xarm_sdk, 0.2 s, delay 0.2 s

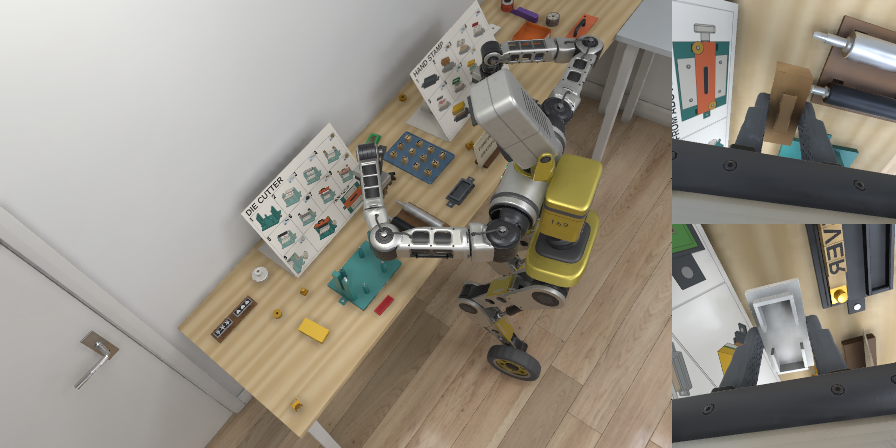R 296 -407 100, 0 0 -100, -96 29 0, 43. L 490 101 110, 0 1 -100, -98 21 0, 29. Base. Camera -120 963 1576, 39 -40 -83, -87 -45 -18
right.set_servo_cartesian([295.8, -406.7, 99.8, -179.9, -0.1, -107.1])
right.set_gripper_position(332)
left.set_servo_cartesian([489.9, 101.0, 110.4, 180.0, 0.5, -102.0])
left.set_gripper_position(223)
base.move(0.0, 0.0, 0.0)

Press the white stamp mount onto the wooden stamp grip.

right.set_servo_cartesian([323.5, -312.0, 101.6, -180.2, -0.1, -104.9])
right.set_gripper_position(250)
left.set_servo_cartesian([423.4, 29.8, 110.1, 179.8, 0.3, -102.0])
left.set_gripper_position(177)
base.move(-0.1, 0.0, 0.0)
